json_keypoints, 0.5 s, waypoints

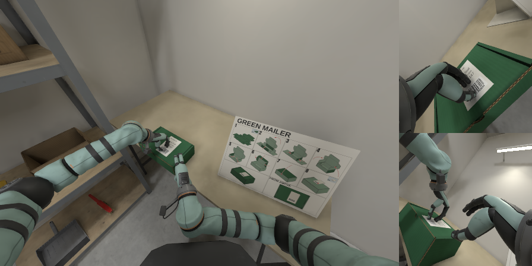R 422 71 149, 76 28 -58, 62 -4 79, 50, tips 13 8 104, 18 70 105, 4 70 105. L 563 152 87, 2 -2 -100, -73 69 -3, 19, tips 13 -23 105, 18 -55 105, 4 -56 105. Base. Head -3 39. Camera 131 -3 613, 71 -4 -71, -5 -100 1
{"right": {"points": [330.3, 36.8, 218.5, 400.4, 72.2, 121.3, 443.2, 69.5, 176.1], "thumb": [12.7, 8.2, 104.4], "index": [18.1, 70.3, 105.0], "middle": [3.7, 70.4, 105.2]}, "left": {"points": [560.9, 155.1, 207.4, 548.6, 165.9, 86.9, 577.3, 138.8, 88.0], "thumb": [13.1, -23.3, 104.6], "index": [18.0, -54.8, 105.3], "middle": [3.5, -55.8, 105.0]}, "base": [0.0, 0.0, 0.000], "head": [-0.049, 0.679]}

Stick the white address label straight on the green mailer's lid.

{"right": {"points": [331.0, 36.7, 217.4, 401.0, 72.2, 120.2, 443.8, 69.5, 174.9], "index": [18.1, 70.5, 105.0], "middle": [3.7, 70.5, 105.2]}, "left": {"points": [551.1, 163.6, 201.2, 547.2, 167.5, 79.6, 576.6, 139.5, 84.7], "thumb": [12.2, -22.6, 104.6], "index": [18.0, -56.3, 105.4], "middle": [3.7, -56.2, 106.0]}}
